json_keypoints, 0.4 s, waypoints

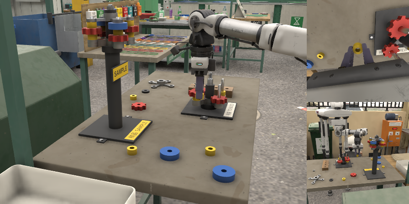R 778 6 956, -1 1 -100, -20 -98 -1, 24. Base. Camera 903 982 1265, 2 -94 -33, -100 -2 0
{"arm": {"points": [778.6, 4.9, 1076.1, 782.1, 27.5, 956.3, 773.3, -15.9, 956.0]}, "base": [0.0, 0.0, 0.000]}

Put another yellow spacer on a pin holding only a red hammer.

{"arm": {"points": [770.7, -91.0, 1113.6, 773.8, -73.8, 993.6, 765.2, -107.2, 993.6]}, "base": [0.1, 0.1, 0.000]}
